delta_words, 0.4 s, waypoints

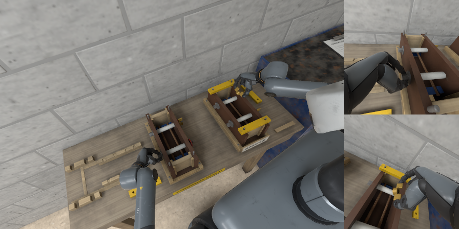R 272 745 641, -18 98 -8, -32 1 95, 30, tips 16 15 124, 26 79 125, 6 45 64, -13 42 57. L -152 846 351, 59 76 26, 54 -13 -83, 6, tips 17 -29 123, 24 -58 125, 6 -45 63, -14 -43 57. Base. Camera 931, -8 82 57, 100 10 0

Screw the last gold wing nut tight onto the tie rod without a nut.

R left 76 down 15 near 62 tipnear 11 cw 2 tipleft 10 close 15t505521496i498480496m500500500r500501499 L down 1 near 1 tipaway 0 close 6t503484495i499514494m500500500r500500500 B500500500
